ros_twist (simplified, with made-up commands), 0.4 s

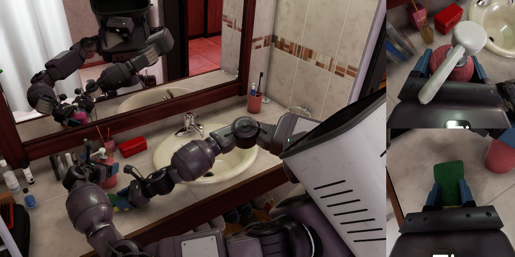R 802 369 830, 57 68 -46, 76 -65 -1, 37. L 940 338 887, 40 -82 -42, -90 -44 0, 71. Camera 29 709 1699, 61 -55 -57, -67 -74 -1

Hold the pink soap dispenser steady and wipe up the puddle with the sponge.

right_twist: {linear: {x: 0.044, y: -0.014, z: 0.000}, angular: {x: 0.00, y: 0.00, z: 0.00}}
right_gripper: {position: 0.033}
left_twist: {linear: {x: 0.000, y: 0.000, z: 0.000}, angular: {x: 0.00, y: 0.00, z: 0.00}}
left_gripper: {position: 0.065}
